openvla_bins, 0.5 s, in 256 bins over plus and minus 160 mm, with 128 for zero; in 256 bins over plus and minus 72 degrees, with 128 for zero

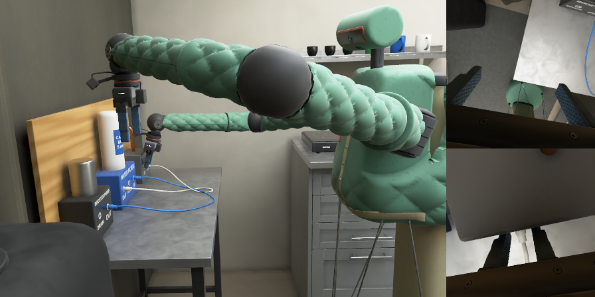R -359 77 1824, -25 95 21, 3 -21 98, 30. L -240 -40 1005, 4 98 21, 2 -21 98, 110. Base. Camera 523, -4 -98 -21

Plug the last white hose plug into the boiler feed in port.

132 116 124 128 128 128 78 128 128 128 128 128 128 255 128 128 128
